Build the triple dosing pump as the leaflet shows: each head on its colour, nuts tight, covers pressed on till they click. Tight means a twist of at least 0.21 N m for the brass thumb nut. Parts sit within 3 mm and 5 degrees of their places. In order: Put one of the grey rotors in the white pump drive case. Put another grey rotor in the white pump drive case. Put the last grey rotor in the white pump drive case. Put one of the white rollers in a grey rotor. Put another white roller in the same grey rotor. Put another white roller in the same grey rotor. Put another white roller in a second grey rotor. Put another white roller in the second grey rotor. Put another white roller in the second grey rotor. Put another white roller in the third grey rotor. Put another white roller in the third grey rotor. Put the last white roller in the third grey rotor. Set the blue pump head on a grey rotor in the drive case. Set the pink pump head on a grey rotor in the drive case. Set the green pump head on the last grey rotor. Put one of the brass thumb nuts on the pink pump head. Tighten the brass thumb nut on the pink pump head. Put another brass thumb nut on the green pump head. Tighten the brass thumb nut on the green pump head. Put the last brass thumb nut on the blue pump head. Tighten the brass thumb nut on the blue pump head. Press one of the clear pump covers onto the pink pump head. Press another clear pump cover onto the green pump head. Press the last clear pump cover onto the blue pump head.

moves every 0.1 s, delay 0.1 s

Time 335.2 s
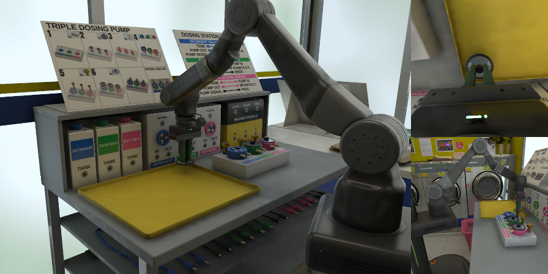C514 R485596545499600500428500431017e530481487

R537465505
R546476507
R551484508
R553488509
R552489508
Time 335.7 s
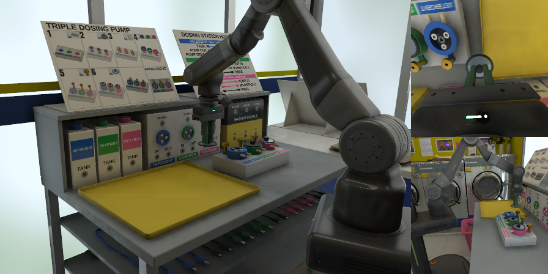C514 R507581549499600500428499431017e545468485

R547492507
R541496506
R529501504
R517504502
R508503500
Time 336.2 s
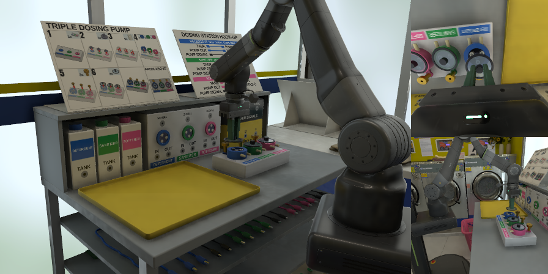C514 R528580552499600500428499431017e556463485

hold
hold
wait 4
R500500498
hold
R500499499
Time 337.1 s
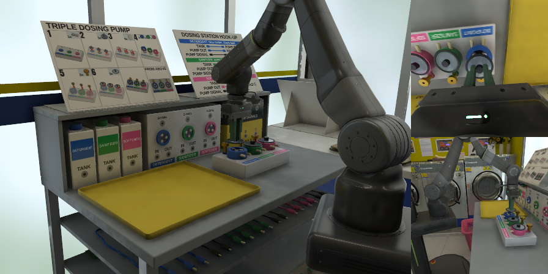C514 R529580552500600500428500431017e557463486

hold
hold
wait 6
R504503495
R506506492
R506507493
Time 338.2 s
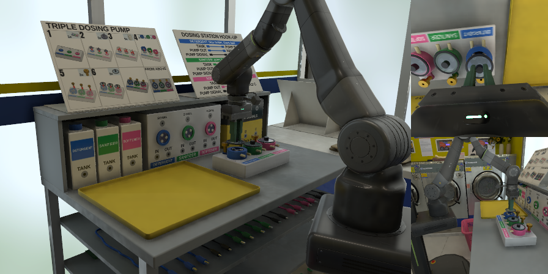C514 R530582551500600500428500431017e557463486

R504507496
R502509497
R501509498
R500508499
R500505499
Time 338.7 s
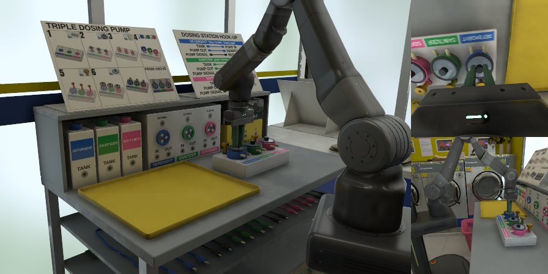C514 R531586550499600500428500431017e556464487

R501504499
R501505498
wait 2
R501502498
R501500498
R501498498
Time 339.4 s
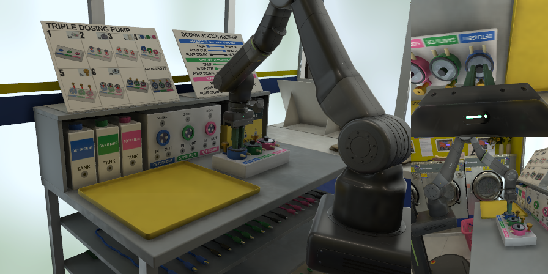C514 R531587550499600500428500431017e556464487

hold
hold
hold
R501499498500500499515
R501499498500500499510
hold
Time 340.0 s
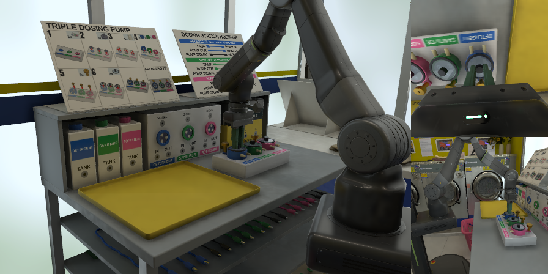C514 R531587550500600500428500431017e556464487

hold
hold
R500499499
hold
hold
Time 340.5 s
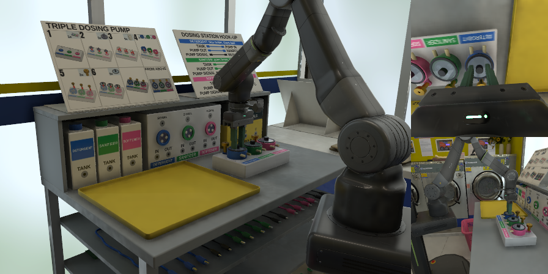C514 R531587550500600500428500431027e556464487

hold
R501491499
R501482499
R501473499
R501467498500500500540
R504459494500500500540
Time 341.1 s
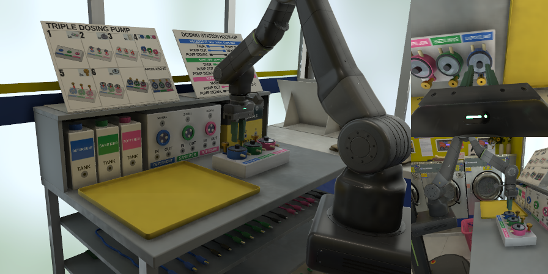C514 R531577550500600500428500431027e559460483

R510455488500500500540
R519460479500500500540
R525469472500500500540
R526480471500500500540
R524488474500500500540
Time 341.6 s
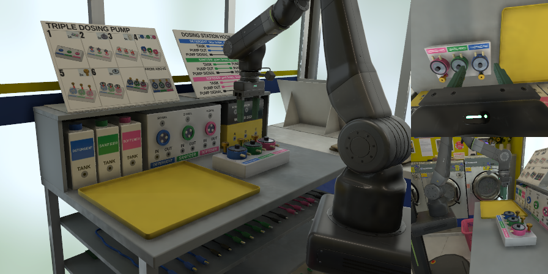C514 R541558539500600501428500431083e571450467

R518494480499500500527
R512496487
R506498494
hold
hold
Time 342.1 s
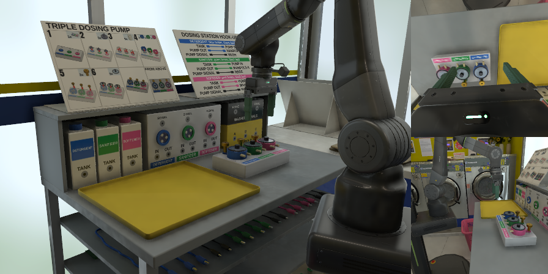C514 R546557534500600500428500431110e576448461

hold
hold
hold
hold
hold
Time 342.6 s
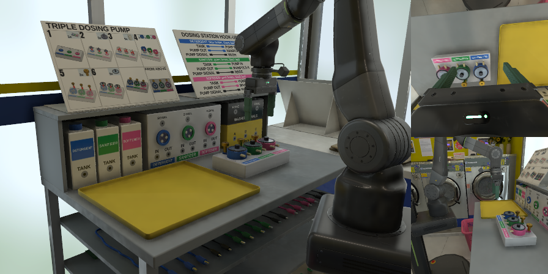C514 R546557534500600500428500431110e576448462

hold
hold
hold
hold
hold
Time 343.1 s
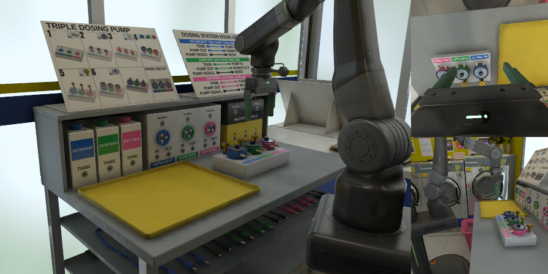C514 R546557534500600500428500431110e576448462

done
